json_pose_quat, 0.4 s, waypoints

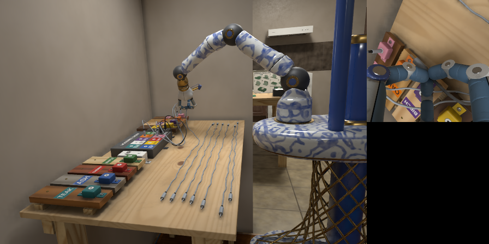R 587 -284 129, -1 -54 -84, -4 84 -54, 2, tips 0 -7 130, 9 4 132, -9 4 133. Base. Camera 244 1155 395, 25 -94 -23, -97 -24 -6
{"arm": {"position": [0.587, -0.284, 0.129], "rotation": [0.010, 0.015, -0.959, 0.282], "gripper": 0.002, "thumb": [0.000, -0.007, 0.130], "index": [0.009, 0.004, 0.132], "middle": [-0.009, 0.004, 0.133]}, "base": [0.000, 0.000, 0.000]}

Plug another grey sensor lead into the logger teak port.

{"arm": {"position": [0.618, -0.143, 0.147], "gripper": 0.000, "thumb": [0.000, -0.006, 0.130], "index": [0.002, 0.001, 0.128], "middle": [-0.002, 0.001, 0.128]}}
